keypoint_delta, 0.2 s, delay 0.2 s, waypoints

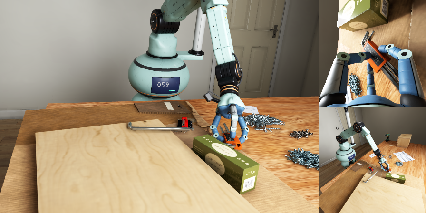R 237 359 783, -5 64 -77, 5 77 64, 30, tips 0 -12 139, 28 8 145, -27 7 145. Camera 1185, 2 32 95, 100 -5 0

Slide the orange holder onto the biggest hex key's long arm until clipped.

R527474528432511525446488502t500504499i464491481m536492481
